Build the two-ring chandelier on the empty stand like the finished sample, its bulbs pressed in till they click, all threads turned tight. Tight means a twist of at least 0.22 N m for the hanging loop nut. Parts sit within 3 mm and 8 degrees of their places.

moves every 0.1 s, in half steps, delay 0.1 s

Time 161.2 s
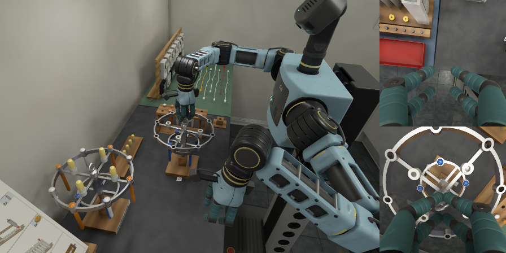C538 R503638442500600500459500591000t519494631i519507630m481506630r481492630e542593507 L522625328480598502507499600023t518519631i519481631m481481631r481520631e597605302

R502514502500570500500
R502504502500620500500
R502500502500642500500
R502500502500652500500
R502500502500654500500
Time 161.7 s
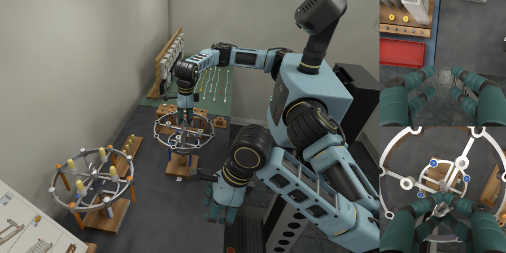C538 R503641442500600500497500600000t519494631i519507630m481506630r481493630e542595507 L522625328480598502507499600023t518519631i519481631m481481631r481520631e597605302

R502500502500656500500
R502500502500654500500
R502500502500656500500
R502500502500656500500
R504500501500656500500
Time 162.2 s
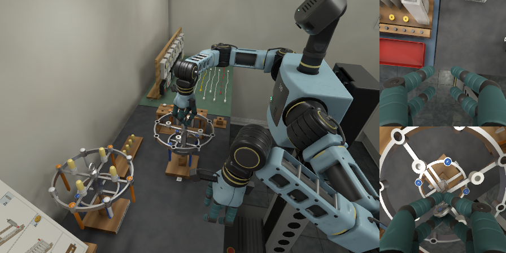C538 R503641442500600500584500554000t519494631i519507630m481506630r481493630e542596507 L522625328480598502507499600023t518519631i519481631m481481631r481520631e597605302

R504500501500654500500
R504500501500654500500
R502498502500656500500
R502498502500656500500e499510496
R502498502500648500500
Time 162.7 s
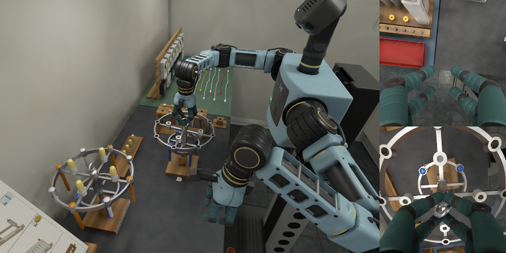C538 R503641442500600500589500454000t519494631i519507630m481506630r481493630e542597507 L522625328480598502507499600023t518519631i519481631m481481631r481520631e597605302

R502500502500608500500
R502500502500564500500
Rr500502499
hold
hold
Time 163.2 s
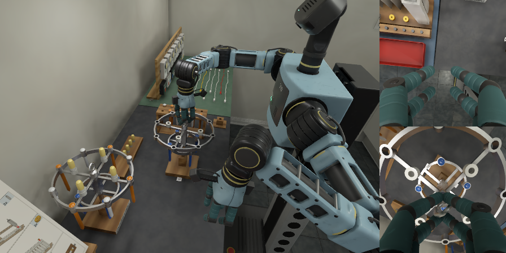C538 R503641442500600500540500409000t519494631i519507630m481506630r481493630e542598507 L522625328480598502507499600023t518519631i519481631m481481631r481520631e597605302

hold
R502476502500484500500
R502458502500462500500i500498499
R502456502500424500500t500501499
R504472501500390500500
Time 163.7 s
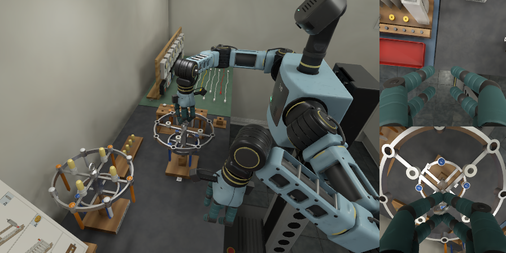C538 R503639442500600500545500411000t519494631i519507630m481506630r481492630e542597507 L522625328480598502507499600023t518519631i519481631m481481631r481520631e597605302

R505488503500364500500
R502496502500352500500t500502499i500497499r500503499
R503498504500348500500
R502498502500348500500
R502498502500346500500
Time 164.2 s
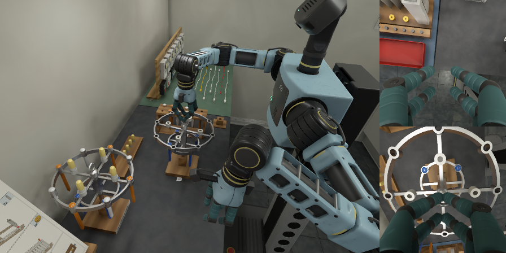C538 R503636442500600500597500475000t519494630i519507630m481506630r481492630e542594507 L522625328480598502507499600023t518519631i519481631m481481631r481520631e597605302

R502498502500346500500
R502498502500346500500
R502500502500346500500
R504500501498346500500
R504500501498346500500
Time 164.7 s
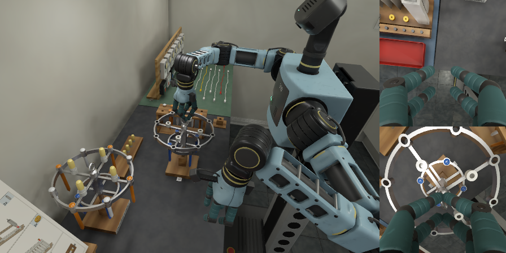C538 R503636442501600501571499570000t519494630i519507630m481506630r481492630e542593506 L522625328480598502507499600023t518519631i519481631m481481631r481520631e597605302

R505498503498346500500
R503500504500350500500i500497499
R502512502500376500500
R502524502500404500500
R502532502498428500500
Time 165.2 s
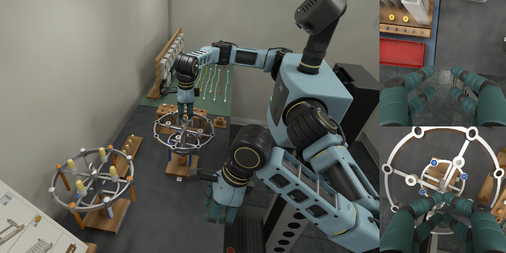C538 R503636442500600501479500598000t519494630i519507630m481506630r481492630e542593507 L522625328480598502507499600023t518519631i519481631m481481631r481520631e597605302

R502532502498450500500
R502524502500508502500
R502514502500570502500
R502506502500620500500
R502502502500642500500r500503499
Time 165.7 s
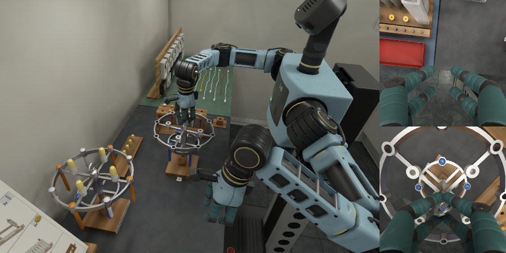C538 R503641442500600500461500592000t519494630i519507630m481506630r481492630e542596507 L522625328480598502507499600023t518519631i519481631m481481631r481520631e597605302

R502500502500652500500i500497499
R502500502500654500500
R502500502500656500500
R502500502500656500500
R502500502500656500500e499512496
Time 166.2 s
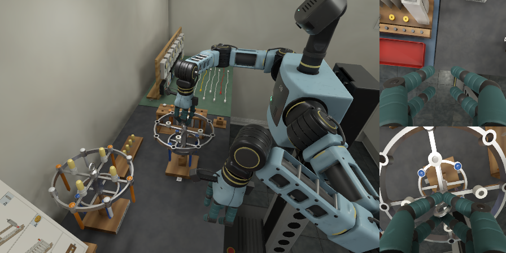C538 R503642442500600500555500583000t519494630i519507630m481506630r481493630e542596507 L522625328480598502507499600023t518519631i519481631m481481631r481520631e597605302

R502500502500654500500
R502500502500654500500
R502500502500654500500
R504500501500656500500
R504500501500656500500
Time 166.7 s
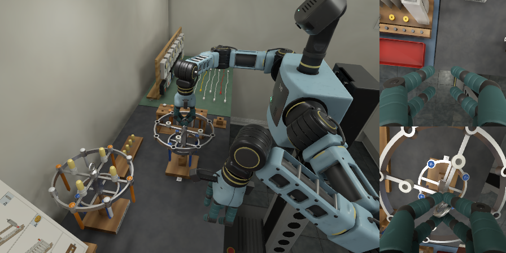C538 R503642442500600500600500495000t519494630i519507630m481506630r481493630e542598507 L522625328480598502507499600023t518519631i519481631m481481631r481520631e597605302

R502500502500656500500
R502498502500648500500
R502498502500610500500
hold
hold
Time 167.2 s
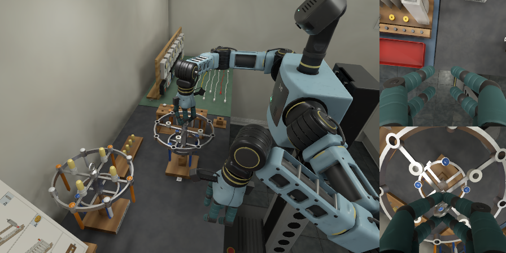C538 R503642442500600500550500413000t519494630i519506630m481506630r481492630e542599507 L522625328480598502507499600023t518519631i519481631m481481631r481520631e597605302

hold
Ri500498499
hold
R502496502500498500500
R502478502500484500500
R502458502500464500500e498462500
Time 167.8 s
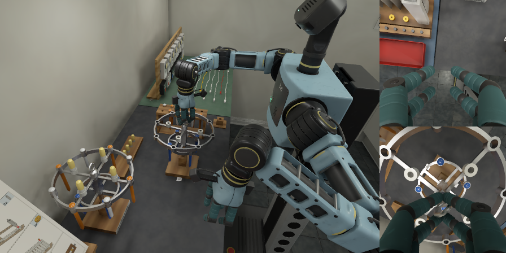C538 R503641442500600500540500408000t519494630i519507630m481506630r481492630e542600507 L522625328480598502507499600023t518519631i519481631m481481631r481520631e597605302

R502458502500426500500
R502472502500390500500
R503488504500364500500
R502496502500352500500
R502498502500346500500
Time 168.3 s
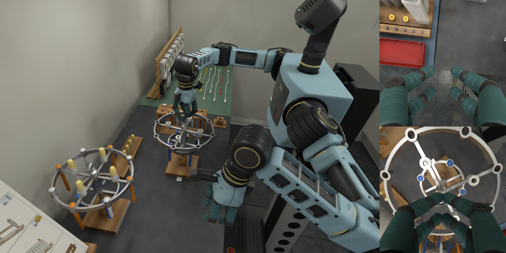C538 R503636442500600500579500439000t519494630i519507630m481506630r481492630e542594507 L522625328480598502507499600023t518519631i519481631m481481631r481520631e597605302

R502498502500344500500i500497499
R504498501500344500500
R504498501500344500500
R504500501500346500500
R502500502498346500500
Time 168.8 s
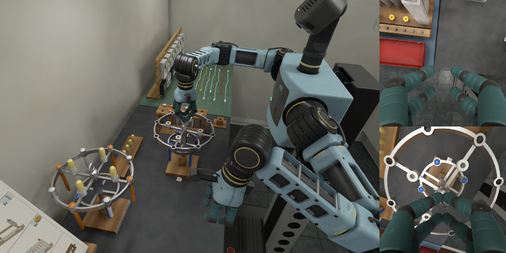C538 R503636442501600500593499537000t519494630i519507630m481506630r481492630e542593506 L522625328480598502507499600023t518519631i519481631m481481631r481520631e597605302

R503500504498346500500
R503498504498344500500
R502498502500344500500
R502500502500348502500
R502512502500374500500
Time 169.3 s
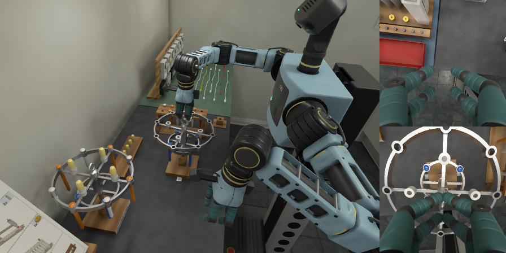C538 R503636442500600500515500599000t519494630i519507630m481506630r481492630e542593507 L522625328480598502507499600023t518519631i519481631m481481631r481520631e597605302

R502524502498404500500
R502532502498428500500
R502534502498450500500
R502524502500508500500
R502514502500570500500
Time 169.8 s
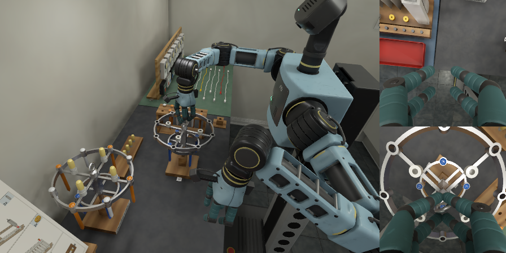C538 R503640442500600500450500587000t519494630i519507630m481506630r481492630e542595507 L522625328480598502507499600023t518519631i519481631m481481631r481520631e597605302

R502504502500620500500t500503500
R502500502500642500500
R503500504500652500500t500503499i500497499
R503500504500654500500
R502500502500656500500
